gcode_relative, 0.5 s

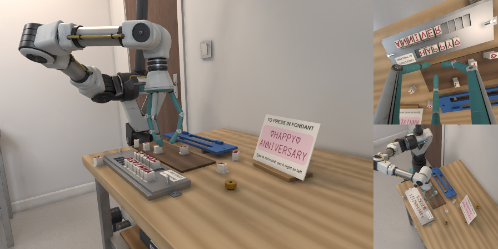R 630 -171 81, 7 -2 -100, -70 71 -6, 35, tips 0 -24 199, 20 12 199, -20 13 200. Camera 1302 -502 268, -84 52 -19, 53 85 -4

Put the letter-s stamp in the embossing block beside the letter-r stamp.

G91 G1 X47.1 Y119.3 Z0.0 A0.1 B2.7 C13.5 S34.9
